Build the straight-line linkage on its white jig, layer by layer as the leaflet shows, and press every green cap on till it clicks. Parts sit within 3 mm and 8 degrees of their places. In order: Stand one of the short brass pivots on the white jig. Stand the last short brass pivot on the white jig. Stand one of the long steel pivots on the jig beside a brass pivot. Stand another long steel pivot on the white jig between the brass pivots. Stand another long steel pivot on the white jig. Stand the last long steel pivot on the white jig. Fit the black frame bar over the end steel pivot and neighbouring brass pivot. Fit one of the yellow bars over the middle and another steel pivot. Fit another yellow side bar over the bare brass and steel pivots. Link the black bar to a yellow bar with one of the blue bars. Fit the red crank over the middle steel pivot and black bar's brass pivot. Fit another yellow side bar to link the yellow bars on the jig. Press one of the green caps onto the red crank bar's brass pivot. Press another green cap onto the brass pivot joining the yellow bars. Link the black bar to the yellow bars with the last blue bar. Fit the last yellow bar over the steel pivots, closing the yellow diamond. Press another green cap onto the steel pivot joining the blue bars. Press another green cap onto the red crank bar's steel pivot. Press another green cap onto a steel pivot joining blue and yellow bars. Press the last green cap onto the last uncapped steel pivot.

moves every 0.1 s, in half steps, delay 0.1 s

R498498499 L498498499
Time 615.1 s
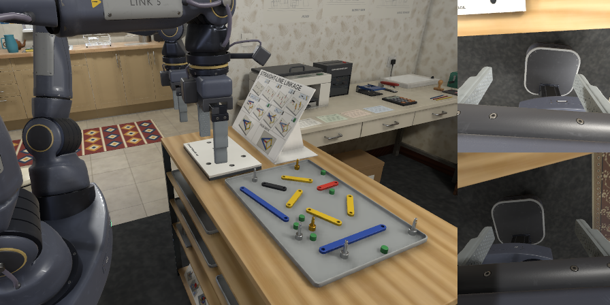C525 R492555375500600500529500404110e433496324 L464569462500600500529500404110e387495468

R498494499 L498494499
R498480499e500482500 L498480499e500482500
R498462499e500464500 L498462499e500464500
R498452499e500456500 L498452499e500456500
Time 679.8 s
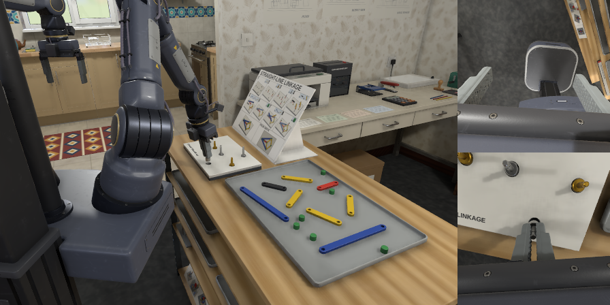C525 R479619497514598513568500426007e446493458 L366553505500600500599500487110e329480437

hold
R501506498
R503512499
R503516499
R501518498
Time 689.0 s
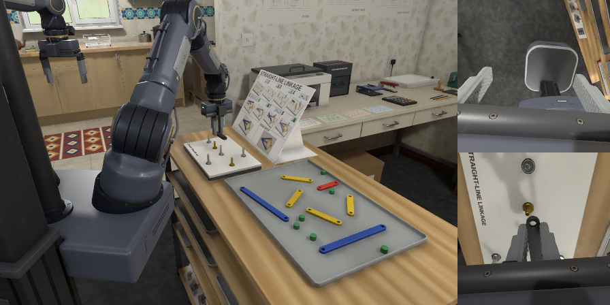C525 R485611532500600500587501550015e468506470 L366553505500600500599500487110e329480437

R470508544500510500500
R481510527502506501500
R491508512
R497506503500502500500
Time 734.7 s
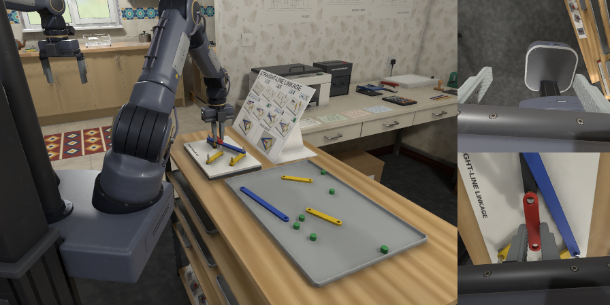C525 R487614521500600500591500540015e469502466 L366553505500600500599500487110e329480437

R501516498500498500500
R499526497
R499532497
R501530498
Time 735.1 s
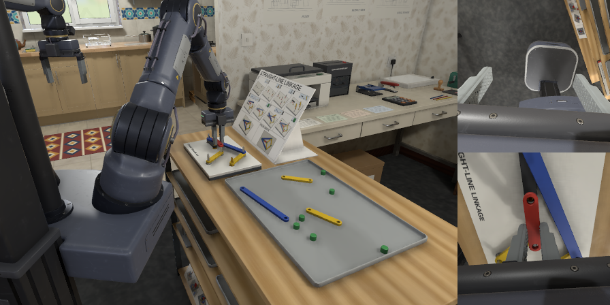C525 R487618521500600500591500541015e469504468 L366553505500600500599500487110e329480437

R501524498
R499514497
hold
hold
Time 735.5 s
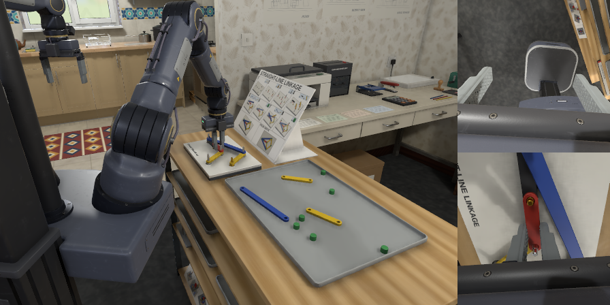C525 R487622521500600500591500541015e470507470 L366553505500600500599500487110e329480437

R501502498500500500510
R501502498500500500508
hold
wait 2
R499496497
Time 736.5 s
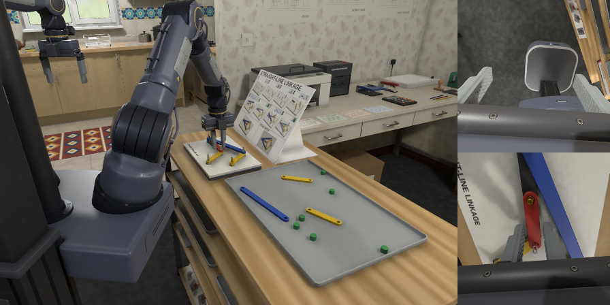C525 R487619521500600500591500541023e469504468 L366553505500600500599500487110e329480436

R522450481500490500500
R549466461500482500500
R571486444500474500500e543482465
R583494436499470502500e548488465
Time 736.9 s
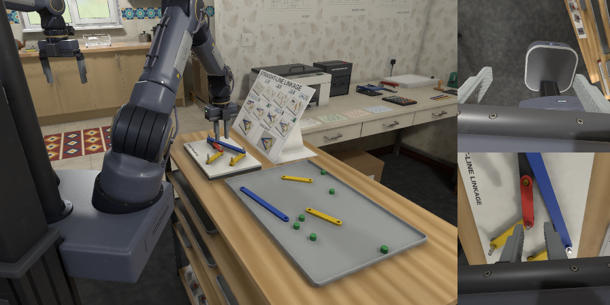C525 R493611517501600500588500548027e473500462 L366553505500600500599500487110e329480437

R588498433500468500500
R588498433500468500500
R584498432500470500500
R586498433500470500500
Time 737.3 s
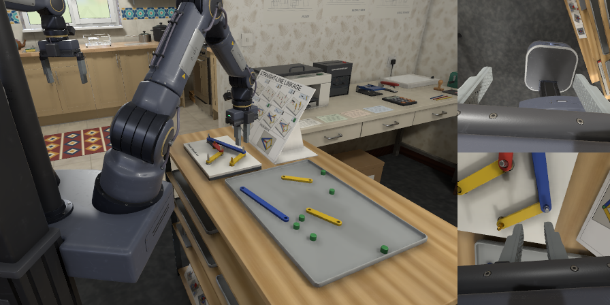C525 R512610504500600500574500567027e484497454 L366553505500600500599500487110e329480437

R585498434500468500500
R588500433500468500500
R586502433500468500500
R584506434500468500500
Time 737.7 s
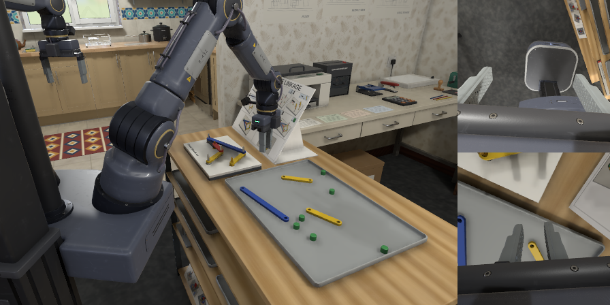C525 R534611488500600500553500585027e498499443 L366553505500600500599500487110e329480437

R574520441501472498500
R561538453501474498500
R540544468500478500500
R520540482500484500500
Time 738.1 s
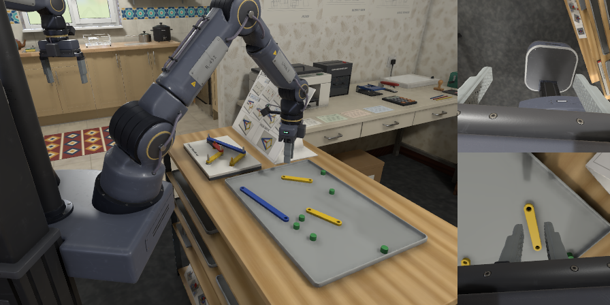C525 R548615477500600500536500593027e505503440 L366553504500600500599500487110e329480437

R507528492501492498500
R500514496501496498500
R496506499500498500500
R498502499
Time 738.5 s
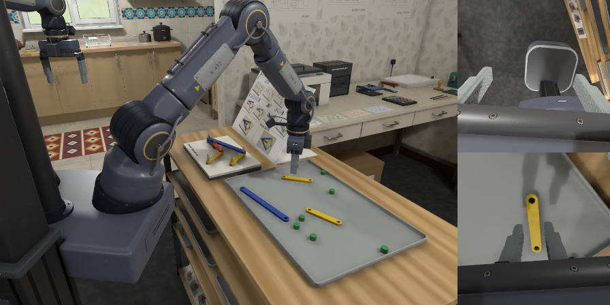C525 R551622475500600500528500596027e509507441 L366553505500600500599500487110e329480437

hold
hold
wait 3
R496496500
hold
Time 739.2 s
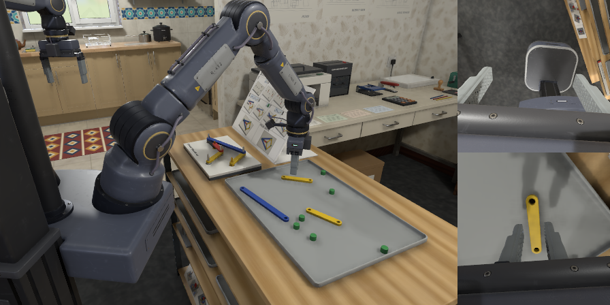C525 R551623475500600500528500596027e509507441 L366553505500600500599500487110e329480437

R498498499
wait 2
R499508497
R499518497
R498526499
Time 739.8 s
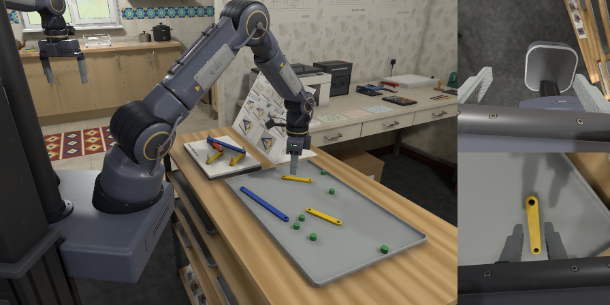C525 R551623475500600500528500596027e509507441 L366553505500600500599500487110e329480437

R498530499
R499524497
R499516497
hold
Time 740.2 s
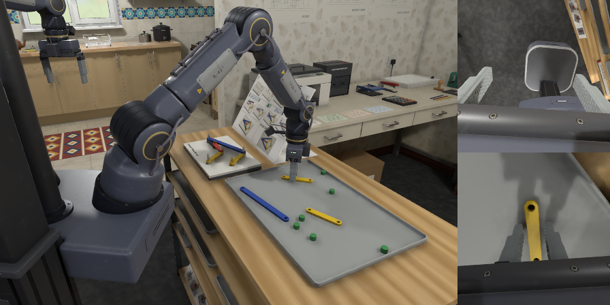C525 R551630475500600500528500596027e511512443 L366553505500600500599500487110e329480437

hold
R499498497500500500473
hold
R498498499
hold
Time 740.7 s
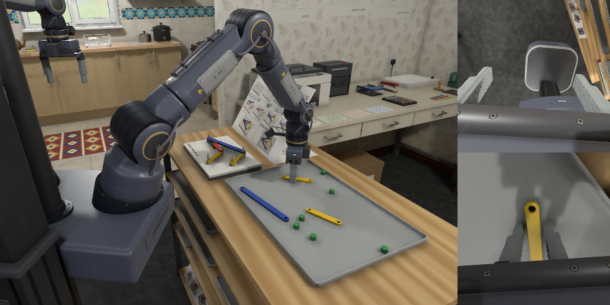C525 R551631475500600500528500596027e511512443 L366553505500600500599500487110e329480437

hold
hold
hold
hold
R499484497e492492503
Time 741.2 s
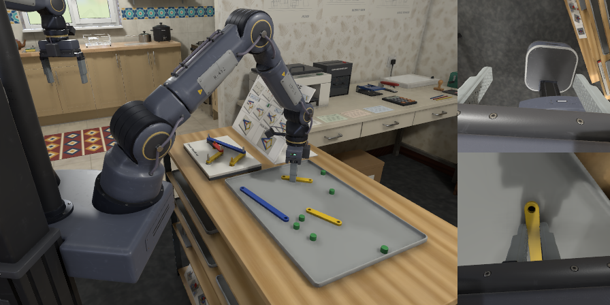C525 R551631475500600500528500596015e511512443 L366553505500600500599500487110e329480437

R498468499
R488444504
R474428505500496500500
R452426514
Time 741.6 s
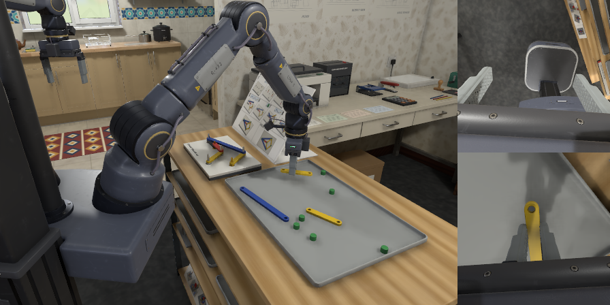C525 R549622476500600500528500596015e508508442 L366553505500600500599500487110e329480437

R427444523500496500500
R411464530
R404478532500496500500
R404490532499496502500
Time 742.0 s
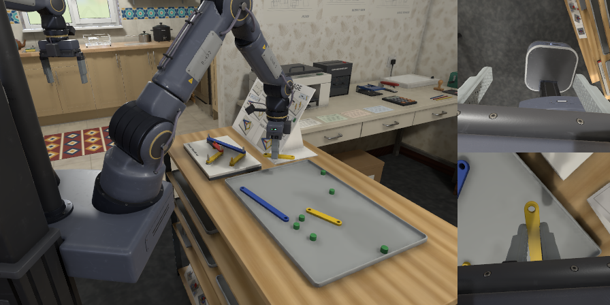C525 R533611481500600500525500597015e499497439 L366553505500600500599500487110e329480437

R404496532499496502500
R402498531500496500500
R402498531500496500500
R404498532500496500500
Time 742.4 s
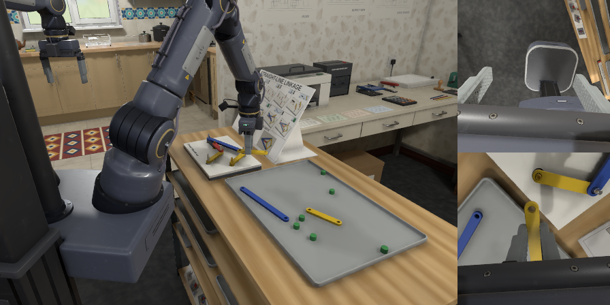C525 R512611488500600500522500598015e491493441 L366553505500600500599500487110e329480437

R404500532500496500500e460494525
R415502527500496500500e462496526
R427504523499496502500e469500525
R451508515
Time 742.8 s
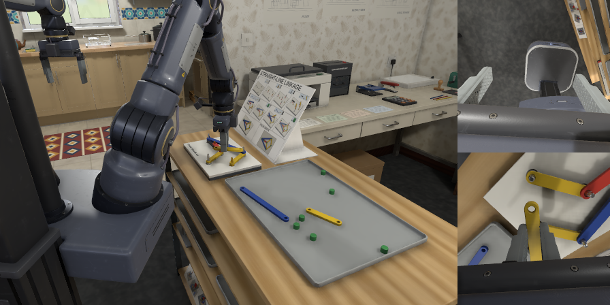C525 R492611494500600499519501598015e482491446 L366553505500600500599500487110e329480437

R469510509
R484508502502498501500
R494506500
hold
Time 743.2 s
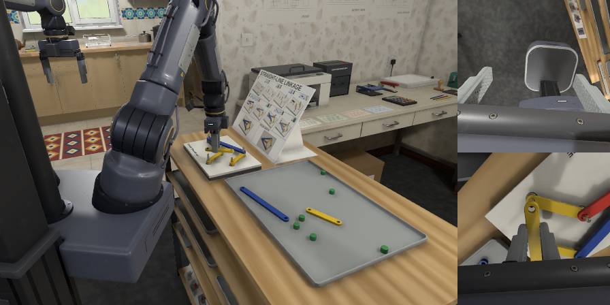C525 R486613496500600500518500598015e479492449 L366553505500600500599500487110e329480437

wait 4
R501500498
hold
hold
R501498498
hold
R501500498
R499508497
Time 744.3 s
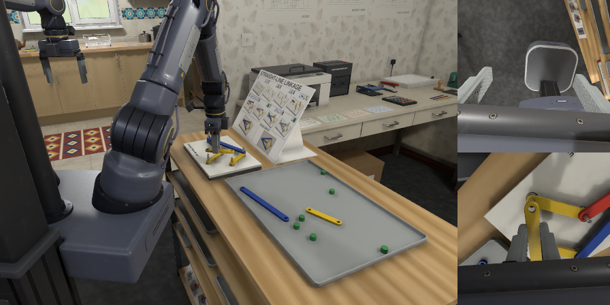C525 R487614496500600500518500598015e480492449 L366553505500600500599500487110e329480437

R501516498500502500500
R501524498
R501530498
R499530497
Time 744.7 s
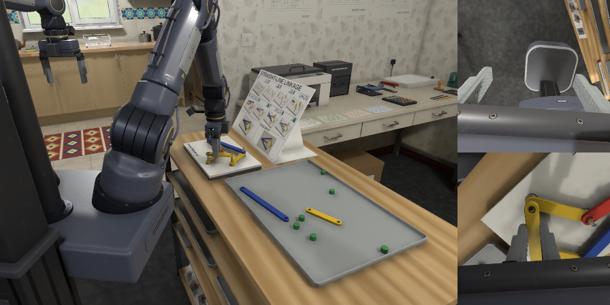C525 R487618496500600499518501598015e480494452 L366553505500600500599500487110e329480437

R499524497
R499514497
hold
hold
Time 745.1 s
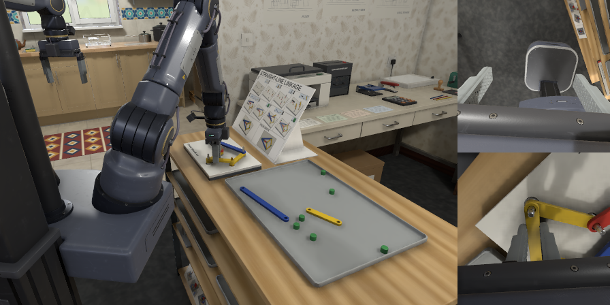C525 R487623496500600500519500598015e481497455 L366553505500600500599500487110e329480437

R499500497500500500510
R499500497500500500508
hold
hold
R501492498
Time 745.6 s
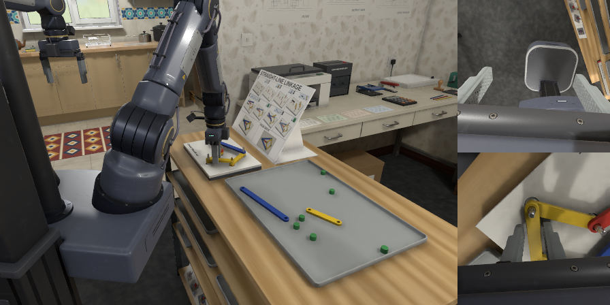C525 R487623496500600500519500598023e481497456 L366553505500600500599500487110e329480437

R501478498
R501460498500500500505
R503444497500504500500
R524448488500510500500
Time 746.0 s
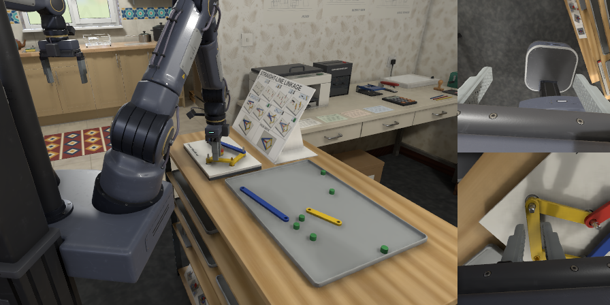C525 R487618496500600500519500598023e480495452 L366553505500600500599500487110e329480437

R553466473500516500500
R577482461500524500500
R588494455500528500500
R593498452500530500500
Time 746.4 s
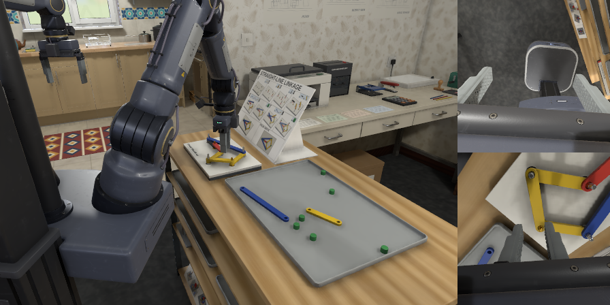C525 R497610491500600500530500595028e484491444 L366553505500600500599500487110e329480437

R596498451500530500500
R594498451500530500500
R596498451501530498500e525510490
R596500451501530498500
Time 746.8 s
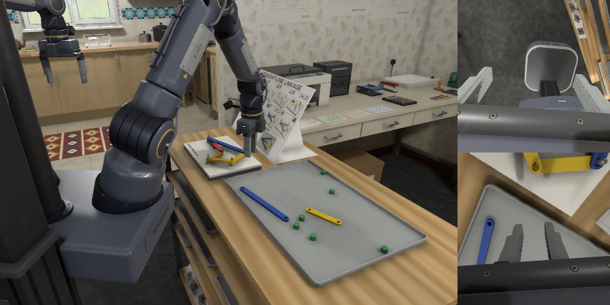C525 R518610481499600500551501586028e491492439 L366553505500600500599500487110e329480437

R593500452498530499500
R593498452498530499500
R596498451501530498500
R593500452501530498500
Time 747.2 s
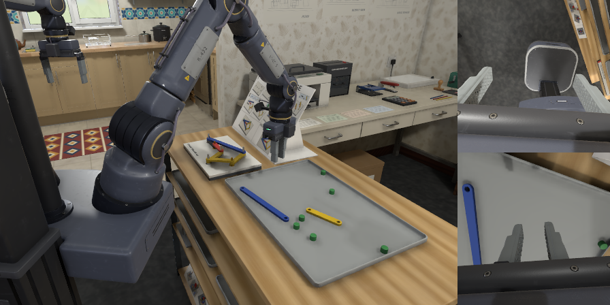C525 R540610471499600499570501572028e497495437 L366553505500600500599500487110e329480437

R594498451500530500500
R593502452500530500500
R593508452501530498500
R580522458501528498500
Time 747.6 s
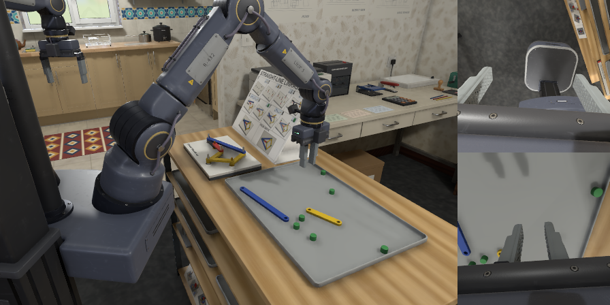C525 R561611461499600500584501554028e506502436 L366553505500600500599500487110e329480437

R565538465500526500500
R543544478500520500500
R522538487501514498500
R506526496501508498500
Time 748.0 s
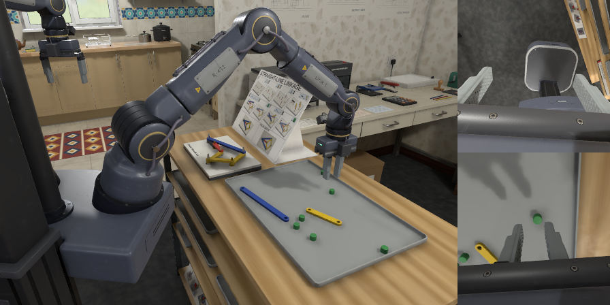C525 R576618454499600500593501537028e516513437 L366553505500600500599500487110e329480437

R499514497
R499506497501502498500
hold
hold
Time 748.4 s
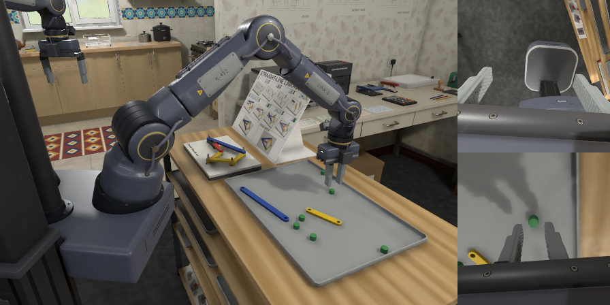C525 R577623454500600500594500533028e517516438 L366553505500600500599500487110e329480437

hold
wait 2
R496498500
hold
hold
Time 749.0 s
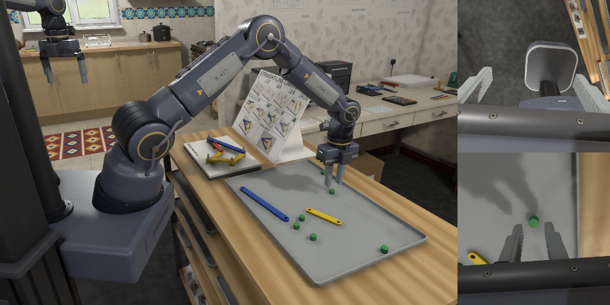C525 R577623454500600500594500533028e517515438 L366553505500600500599500487110e329480437

hold
R498506499
R498516499
R498524499e506518513
R499526497
